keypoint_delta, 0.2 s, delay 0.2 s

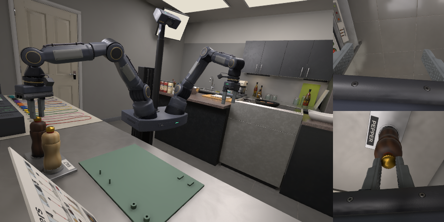R -498 236 637, -1 100 0, -31 0 -95, 22. L 399 152 990, 0 100 0, 75 0 66, 110. Base. Camera 1291, 3 25 97, 99 -11 0

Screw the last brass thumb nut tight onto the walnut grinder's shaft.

R502517501499499494503499505 L501500501 B500500500
